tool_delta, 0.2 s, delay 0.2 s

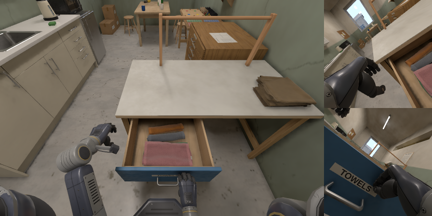R 93 704 174, -2 68 73, -2 -73 68, 0, tips 15 39 124, 21 48 125, 5 44 122, -12 49 121, -28 53 109. L -238 550 309, 4 96 26, 2 26 -97, 45, tips 15 -17 124, 21 -77 125, 4 -76 125, -13 -76 121, -27 -78 109. Base. Head 0 48. Camera 1415, 0 74 67, 100 0 0

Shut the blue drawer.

R498525529501500500500t500505499i500501500m500506502r500502501l500501500 L500499501500500500501t500500500i500500500r499500501l500500500 B500500500 E500500
